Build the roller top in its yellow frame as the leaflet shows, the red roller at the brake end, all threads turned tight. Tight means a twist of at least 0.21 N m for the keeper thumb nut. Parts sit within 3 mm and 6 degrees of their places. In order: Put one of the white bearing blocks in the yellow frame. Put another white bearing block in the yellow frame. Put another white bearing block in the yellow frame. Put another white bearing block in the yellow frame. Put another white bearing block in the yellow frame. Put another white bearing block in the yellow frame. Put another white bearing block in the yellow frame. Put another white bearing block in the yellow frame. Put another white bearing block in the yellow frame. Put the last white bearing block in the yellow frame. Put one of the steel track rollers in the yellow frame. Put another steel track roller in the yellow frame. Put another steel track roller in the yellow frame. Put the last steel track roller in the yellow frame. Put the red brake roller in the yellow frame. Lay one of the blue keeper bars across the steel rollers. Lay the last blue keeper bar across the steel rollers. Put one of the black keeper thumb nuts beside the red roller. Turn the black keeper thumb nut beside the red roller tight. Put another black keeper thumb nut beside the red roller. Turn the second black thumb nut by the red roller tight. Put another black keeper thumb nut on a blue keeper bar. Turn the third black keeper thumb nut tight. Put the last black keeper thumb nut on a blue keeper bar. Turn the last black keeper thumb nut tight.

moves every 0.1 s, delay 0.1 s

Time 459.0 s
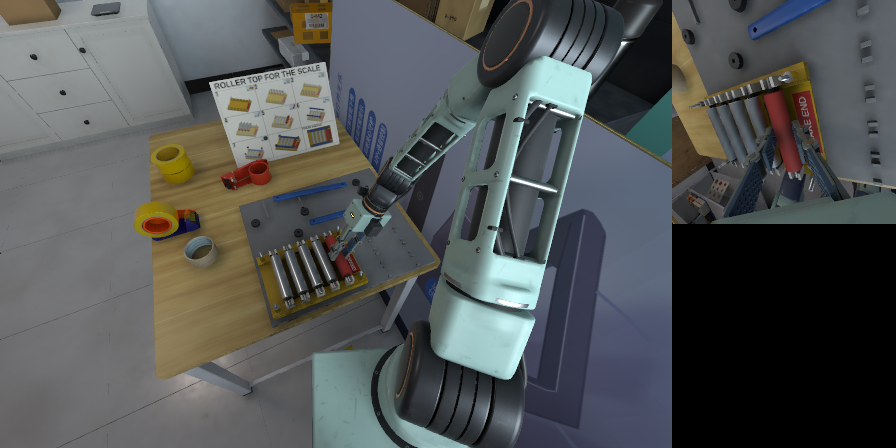C553 R504670352456588482581548534029e554531328

R500501500500500500510
R500501500499500500507
hold
hold
R502495500
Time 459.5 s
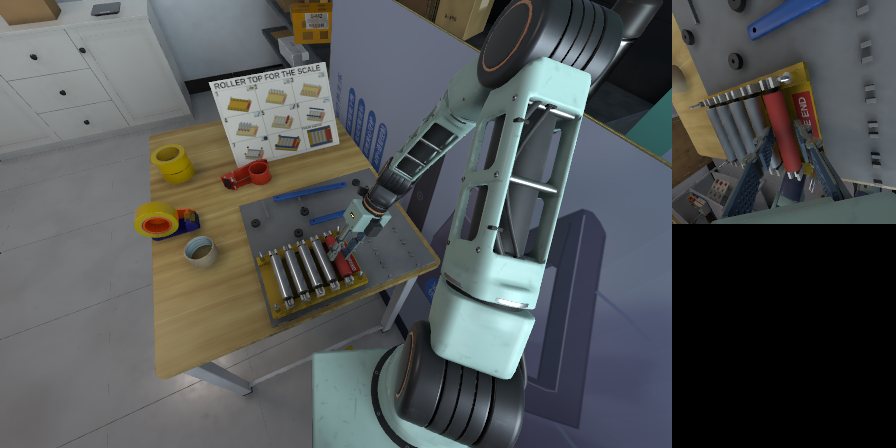C553 R504670352456588481581548534036e554531328

R506487502
R506477507501498499500
R503470513502494497500
R495474526503484494497
R487488543506472491497
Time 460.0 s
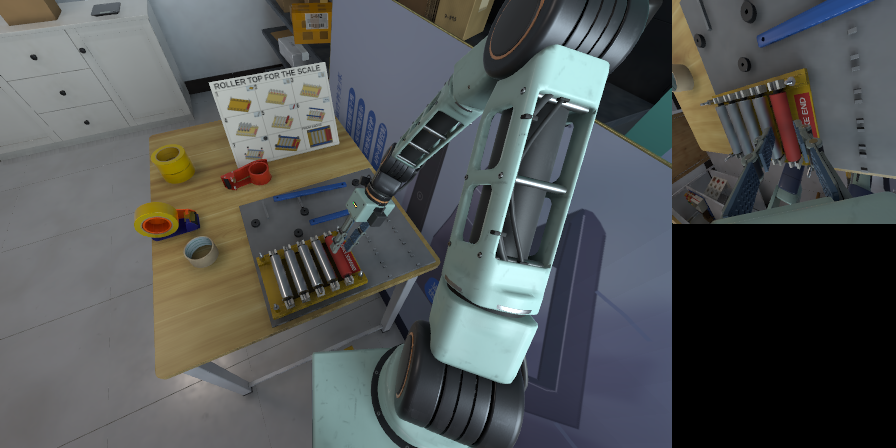C553 R506659356460590480580544541036e548524323

R481499555508464488500
R480502559509462487500
R480501559509462487500
R481502559509462487500
R480502560510462487500
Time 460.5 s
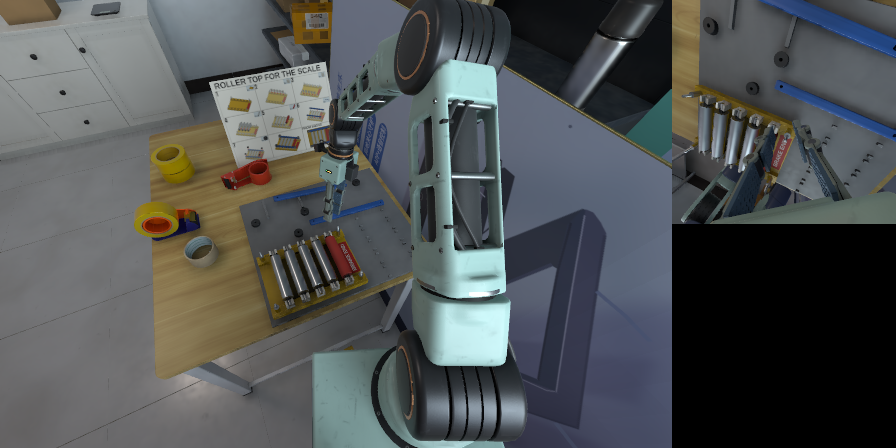C553 R497657386496598479542521588033e525539336

R480502560510462487500
R481502557510463487500
R483504553510466488500
R486508543508473491500
R491516527505482494500
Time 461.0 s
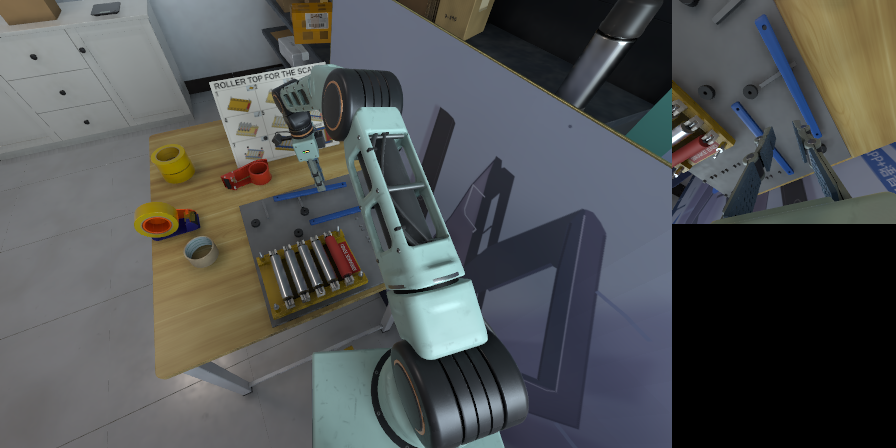C553 R488658416526597502481503598033e506560342

R496520513503491497500
R498518505502496499500
R499511502
R500506500
hold
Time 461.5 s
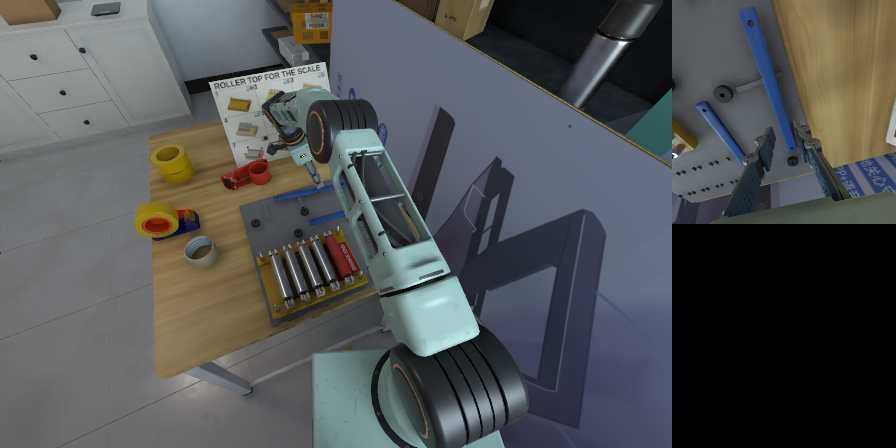C553 R486665421529595508469501595033e503566343

hold
hold
hold
R500509499500501501500
R500518499
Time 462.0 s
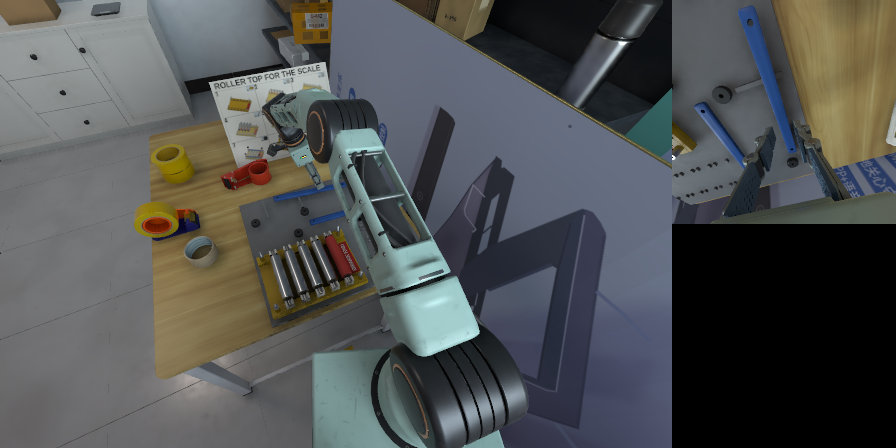C553 R486667421529595509469501595033e503566344

R500520500
R499515500500500500478
R499508500
hold
R500500500
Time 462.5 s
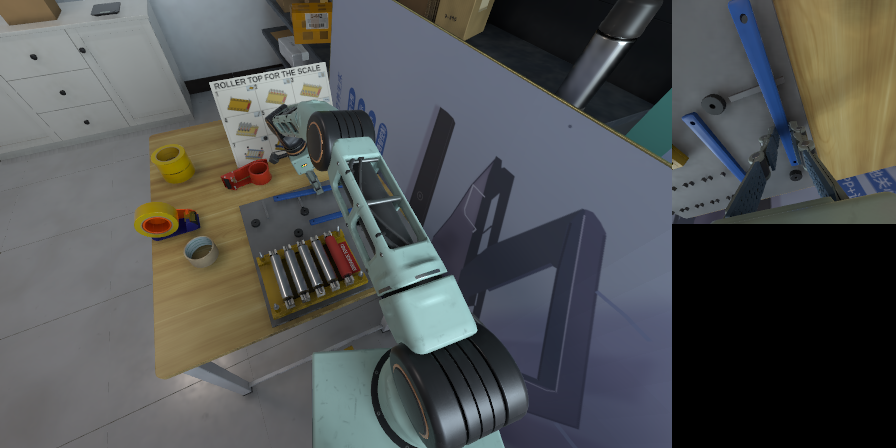C553 R486673421529595508470501595020e503571344

hold
hold
R500498500
R500490500
R500480499
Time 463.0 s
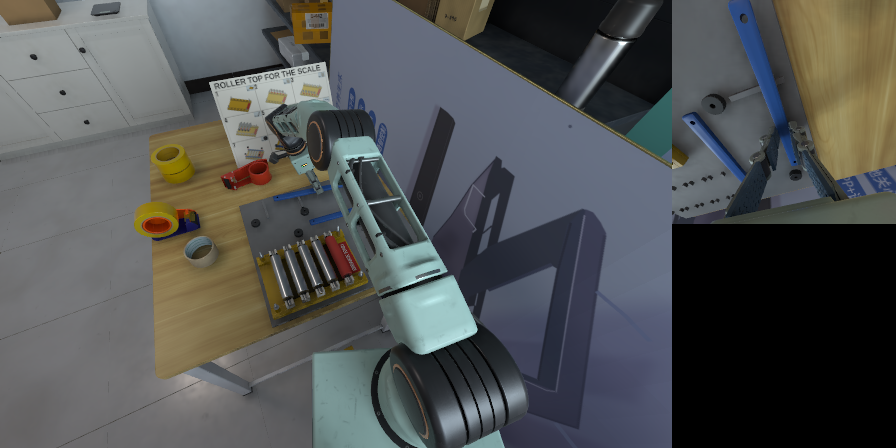C553 R486672421529595508470501595019e503569344

R500468496
R499460491500499500500
R498469474
R497483456500499499500
R496493445500498498500
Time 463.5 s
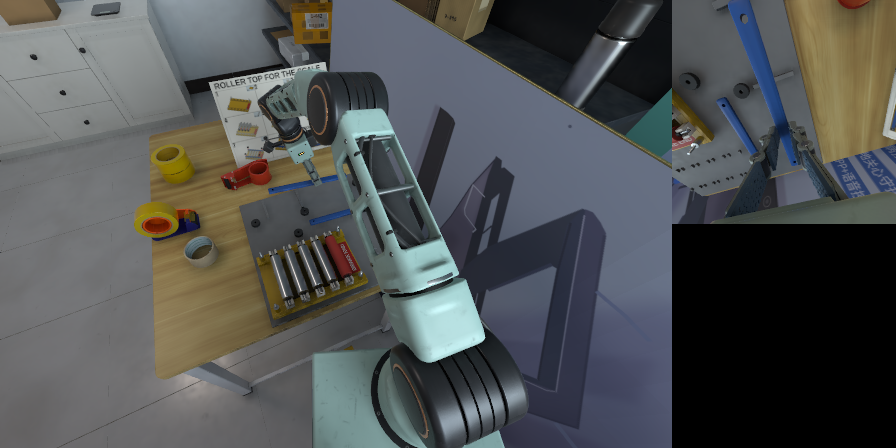C553 R485657410529595510468500595019e505548337

R495496441499498498500
R495498439499498499500
R495498441499498499500
R496499442499498499500
R496499448499498498500
